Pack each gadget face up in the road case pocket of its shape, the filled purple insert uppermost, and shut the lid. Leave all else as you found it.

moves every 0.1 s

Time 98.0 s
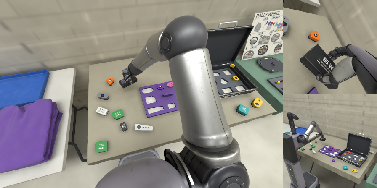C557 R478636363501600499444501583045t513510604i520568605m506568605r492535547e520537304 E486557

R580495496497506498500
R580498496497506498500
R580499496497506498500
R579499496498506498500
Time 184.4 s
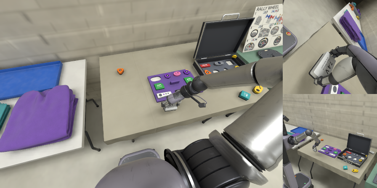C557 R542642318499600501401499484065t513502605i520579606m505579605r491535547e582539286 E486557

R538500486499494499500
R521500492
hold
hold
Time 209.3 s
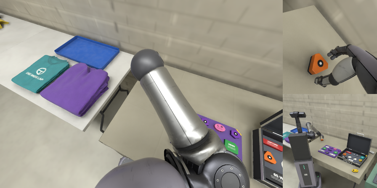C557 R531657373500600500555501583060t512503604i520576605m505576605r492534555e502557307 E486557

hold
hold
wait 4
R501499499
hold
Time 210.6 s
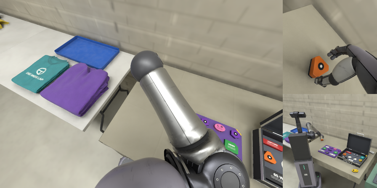C557 R531657374500600500557500582060t512503604i520576605m505576605r492534555e502558307 E486557

R498517499
R498517499
R499512499501500500500
hold
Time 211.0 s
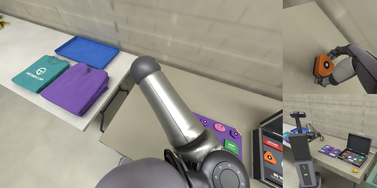C557 R531662374500600500557500582060t512503604i520576605m505576605r492534555e501562308 E486557

hold
hold
hold
Rt500505500i500494500m500495500
hold
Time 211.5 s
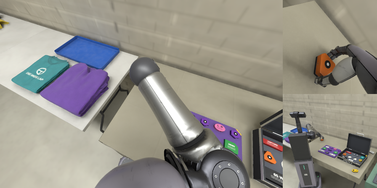C557 R531663374500600500557500582060t512503604i520576605m505576605r492534555e501563308 E486557

Rt500505500m500495500
Rt500504500i500495500m500495500
Rt500504500i500495500m500495500
Rt500504500i500495500m500495500
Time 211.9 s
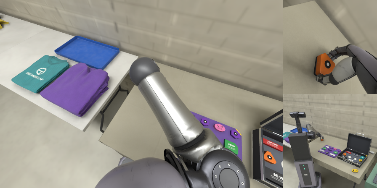C557 R531663374500600500557500582048t512508605i520569605m505569605r492534555e501563308 E486557

Rt500501500i500499500m500499500
Rt501508500i499497500m500498500r500500499
Rt501515499i499494500m500495499r500500497
Rt501519497i499492499m500493498
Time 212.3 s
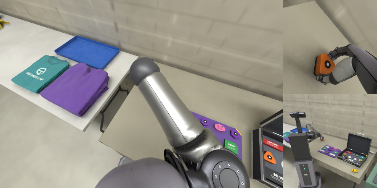C557 R531663374500600500557500582046t513510605i520568606m505568605r492534553e501563308 E486557

Rm500492498
Rt501518497i499490499m500491498r500500498
Rr500500498
Rr500500498
R500492499r500500498
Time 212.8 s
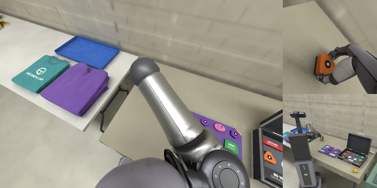C557 R531663374500600500557500582045t513510604i520568605m506568605r492534550e501563308 E486557

R500479499
R500461499m499491498r500501498
R499443499e515448490
R499437499e522443488
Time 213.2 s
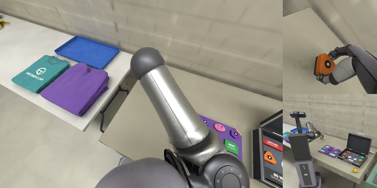C557 R531653374500600500557500582045t513510604i520568605m505568605r492535548e502554306 E486557

R499443499e525449488
R500459499i500490499r500501499e520464491
R499477499e513480495
hold
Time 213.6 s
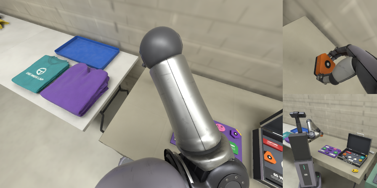C557 R531638374500600501557500582045t513510604i520568605m505568605r492536547e509541303 E486557

hold
hold
R500499499
hold
B498498494
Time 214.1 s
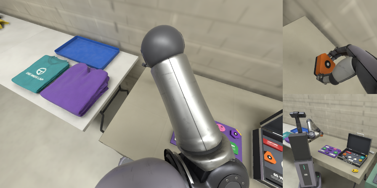C557 R531638374500600500557500582045t513510604i520568605m505568605r492536547e509540303 E486557

B493493483
B488489470
B483485458
B479481447
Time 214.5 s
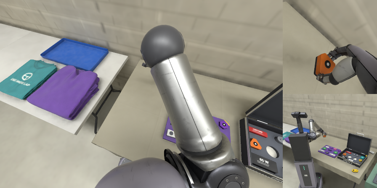C557 R531638374500600500557500582045t513510604i520568605m505568605r492536547e510540302 E486557

B476478439
B473475432
B470474426
B469473423
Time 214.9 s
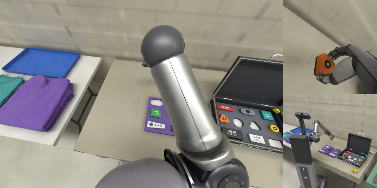C557 R531638374500600500557500582045t513510604i520568605m505568605r492536547e505540304 E486557

B468473422
B469473423
B470474426
B473476431
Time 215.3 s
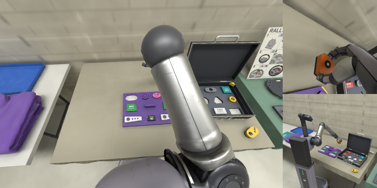C557 R531638374500600500557500582045t513510604i520568605m505568605r492536547e509540303 E486557

B475478438
B479481447
B483485458
R498499500500500499500 B488489469
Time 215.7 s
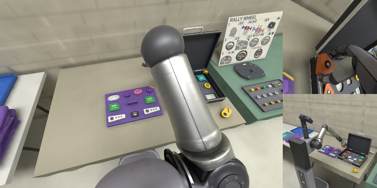C557 R530637374499600500557500582045t513510604i520568605m505568605r492536547e507540304 E486557

B493493482
Rt500517498
hold
hold
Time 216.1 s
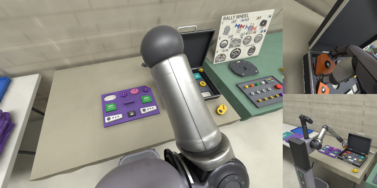C557 R530637374500600500557500582045t512510604i520567606m505568605r492536547e509540303 E486557

R500499499
hold
hold
hold
R510502498500501500500
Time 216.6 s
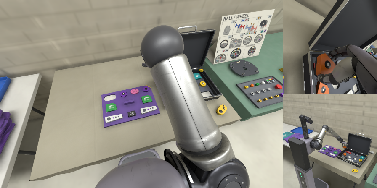C557 R531638374500600500557500582045t512510605i520567606m505568605r492536547e509540303 E486557

R524506497500503500500
R543512495500505500500
R558515493500507500500
R568518492500508500500
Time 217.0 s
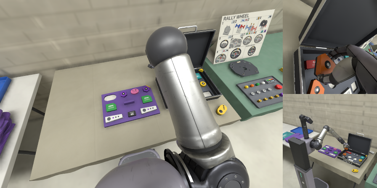C557 R542641373500600500561500579045t512510605i520567606m505568605r492536547e513542306 E486557

R572519491501508500500t502518498m500492499
R574520491501508500500
R574520491501508500500
R573519491500509499500
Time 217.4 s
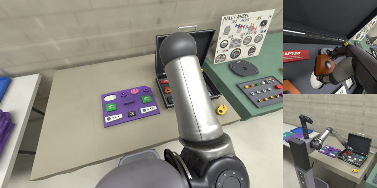C557 R566648371500600501568500573045t512510605i520567606m505568605r492536547e523548312 E486557

R569518492500508499500
R558515493500507499500
R544511494
R526506496501503500500
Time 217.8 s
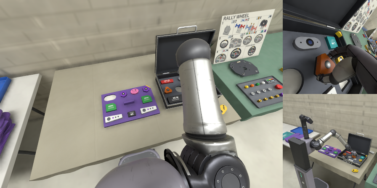C557 R586653368500600500574500568045t512510605i520567606m505568605r492536547e535554315 E486557

R512502497
hold
hold
hold
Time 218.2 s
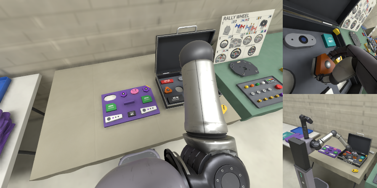C557 R589654368500600501574499567045t512510605i520567606m505568605r492536547e537555315 E486557

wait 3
R498499499
hold
hold
Rt503518497
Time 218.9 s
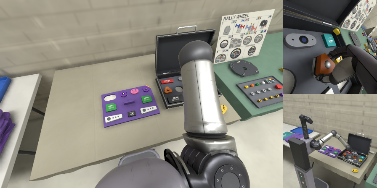C557 R589654368500600501574499567045t512510605i520567606m505568605r492536547e537555315 E486557

hold
hold
R500503499501500499500
R500507500502501498500
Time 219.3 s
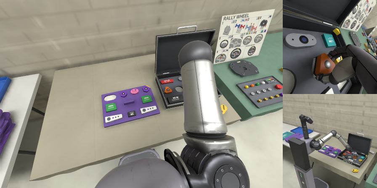C557 R589654368500600501574499567045t513510605i520567606m505568605r492536547e536556315 E486557

R500510500
R499510500
R500509499
R500508499
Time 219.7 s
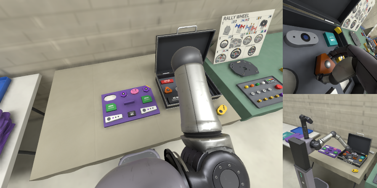C557 R589658368502600502575497566045t513510605i520567606m505568605r492536547e533561317 E486557

R500505499t500518497
R499503499
hold
hold
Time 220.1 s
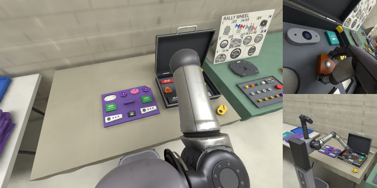C557 R589660368502600502575497566045t513510604i520567606m505568605r492536547e532563317 E486557

hold
Rt501514499i499493499m500494499
Rt500505500i500498500m500498500
Rt500499500i500501500m500501500
Rt500498500i500502500m500502500
Rt500497500i500503500m500503500
Rt500496500i500504500m500504500
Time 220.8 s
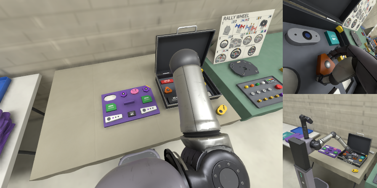C557 R589660368502600503575497566051t512507605i520570606m505570606r492536547e532563317 E486557

Rt500494500i500507500m500506500r500499504
Rt500496500
Ri500503500r500499505
Rr500499504
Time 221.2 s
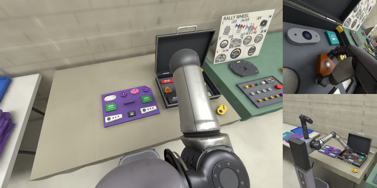C557 R589660368502600503575497566061t512503605i520576606m505576606r492535552e532563317 E486557

Rr500499504
hold
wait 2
R500497499
R500486499
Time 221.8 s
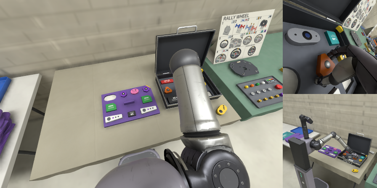C557 R589660368502600503575497566061t512502605i520576606m505576606r492534555e532563317 E486557

R501473497500502500500
R509461489500510500500
R518456479500520500500
R527465469499530500500e521462486
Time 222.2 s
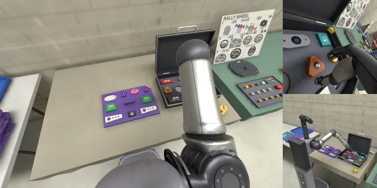C557 R592649366502600503581497559061t512502605i520576606m505576606r492534555e536552314 E486557

R532478463499537501500e521476489
R534490459499540501500e523488493
R536496458499541501500e528494494
R537498458499542501500e533497494
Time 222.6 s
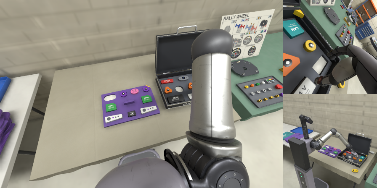C557 R603644353502600501598498520061t512502605i520576606m505576606r492534555e543546311 E486557

R537499458499542501500e537499493
R537499458500542501500e541501491
R536500458500542500500e544503488
R536501458500542500500e547507485
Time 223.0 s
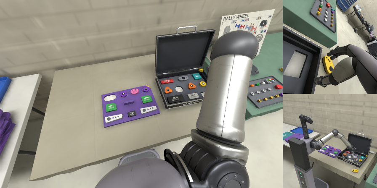C557 R615644340501600500596500473061t512502605i520576606m505576606r492534555e556546308 E486557

R536504459500541500500e547513485
R534516461500538500500e547523486
R530530466500533500500e545534488
R521537476499523500500e535538492
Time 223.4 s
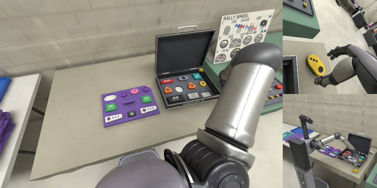C557 R626649328500600500575500434061t512502605i520576606m505576606r492534555e571551304 E486557

R512535486500513500500e524534496
R504523494
hold
hold
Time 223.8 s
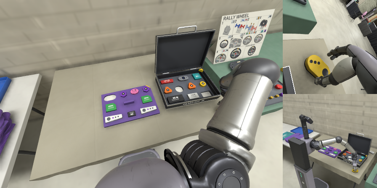C557 R629658324500600500567500426061t512502605i520576606m505576606r492534555e576560303 E486557

hold
hold
R499506500i500501500
R499512500t501506500i500498500m500497499
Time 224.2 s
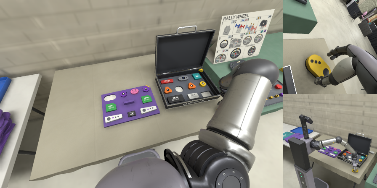C557 R629659324500600500568500426061t512502605i520576606m505576606r492534555e576561303 E486557

R500517499t500503500m500497500
R500517499t500504500i500499500m500498500
R500512499t500510500i499495500m500494500r500500498
R499506499t500502500i499500500m500499500r500500501
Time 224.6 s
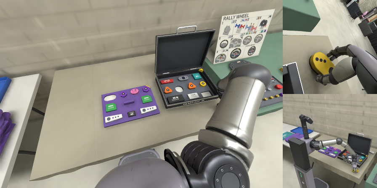C557 R629664324500600500567500426049t512510605i520573606m505571605r492534554e577565303 E486557

Rt501508500i500496500m500496500r500500499
Rt500495500i501500500m500502500r500500501
Rm500502500
Ri500501500
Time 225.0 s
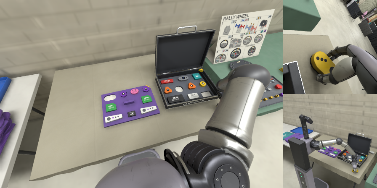C557 R629665324500600500568500426052t513508605i520572606m505572605r492534555e577566303 E486557

Rt500504500i500496500m500495500
Rt500504500m500495500
Rm500495500
Rt500503500i500495500m500495500
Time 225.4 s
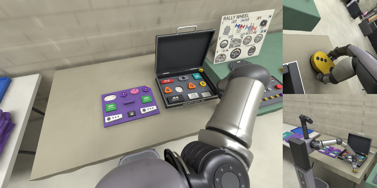C557 R629665324500600500568500426044t513511605i520568606m505567605r492534555e577566303 E486557

Rt500504500i500495500m500495500
Ri500494500m500498500
Rt500500499i500499500
Rt500507499i499497499m500496499r500500499
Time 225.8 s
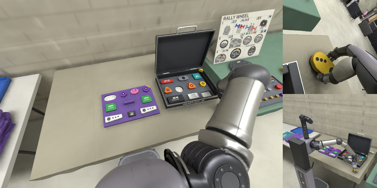C557 R629665324500600500568500426042t513510605i520565606m505565606r492534555e577566303 E486557

Rt501514498i499494499m500493498r500500498
Rt501518497i499491498m500491497
Rr500500498
Rt501518497i499490499m499491498r500500498
Ri499491499r500500498
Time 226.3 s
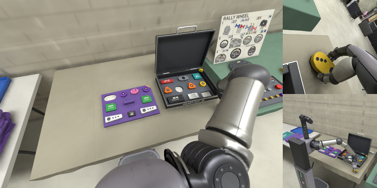C557 R629665324500600500568500426039t513512604i520564605m506564605r492534553e577566303 E486557

Rr500500498
R499492500
R499480500r500500498
R494464501500497500500
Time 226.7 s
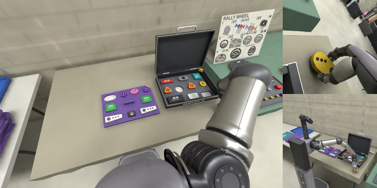C557 R629663324500600500568500426039t512512604i520564606m505564605r492534550e577564303 E486557

R484449501500494500500e488452494
R468447503500487500500r500501498e474443496
R448458505500479500500e460444500
R433473507500473500500e450453504
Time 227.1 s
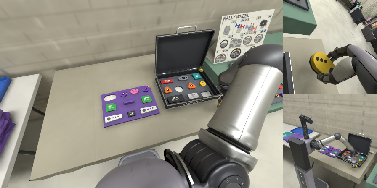C557 R623649325500600501574501433039t512512604i520564606m505564605r492534549e570547302 E486557

R424487508499469500500
R420494508499468500500r500501499
R419498509500467500500
R418499508500467500500e430485505
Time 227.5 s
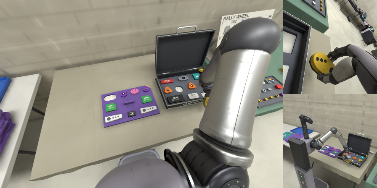C557 R596645329501600500594500466039t512512604i520564606m505564605r492536547e551536304 E486557

R418500508500467501500e427490501
R418500508499467501500
R418499508499467501500
R419499508500467500500
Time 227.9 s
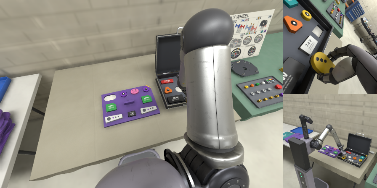C557 R573645332500600500600500499039t512512604i520564606m505564605r492536547e527534304 E486557

R419499508500467500500
R419500508500467500500e458496481
R418500508500467501500e480493485
R419500509500467501500e496492491
